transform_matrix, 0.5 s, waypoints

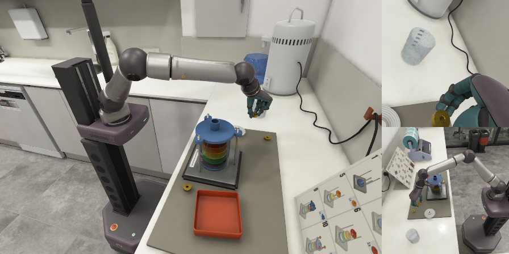R 698 115 136, 1 2 -100, 60 80 2, 21, tips 15 27 124, 24 63 126, 6 63 125, -10 43 56, -22 42 51. Base. Camera 689 -626 567, -29 76 -57, 94 33 -5
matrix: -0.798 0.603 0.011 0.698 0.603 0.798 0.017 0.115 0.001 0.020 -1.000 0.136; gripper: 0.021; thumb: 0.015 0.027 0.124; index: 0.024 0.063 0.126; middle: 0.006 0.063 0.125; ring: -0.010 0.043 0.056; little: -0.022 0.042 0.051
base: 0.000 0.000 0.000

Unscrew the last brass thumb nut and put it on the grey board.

matrix: -0.794 0.608 0.016 0.702 0.608 0.794 0.019 0.119 -0.001 0.025 -1.000 0.035; gripper: 0.006; thumb: 0.016 0.040 0.121; index: 0.023 0.056 0.124; middle: 0.006 0.057 0.123; ring: -0.011 0.044 0.056
